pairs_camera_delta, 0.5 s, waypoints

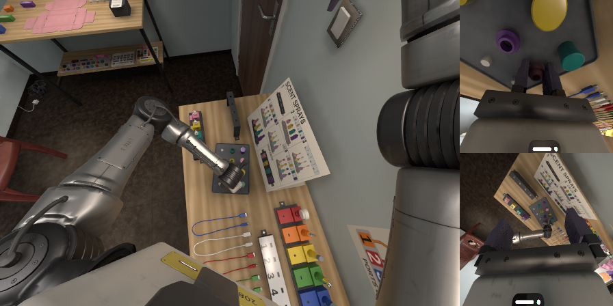R 154 -317 293, 0 13 99, 91 41 -5, 94. L 4 147 722, 0 36 93, 65 71 -27, 27. Base. Head 24 69. Camera 750, 0 -36 -93

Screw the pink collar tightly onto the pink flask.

R: position x=-1 y=+0 z=+0 | L: position x=-30 y=-74 z=-25 rotation rx=+0.0 ry=-9.5 rz=-24.8 grip=-26 | base forward=+0 left=+0 turn_left=+0.0
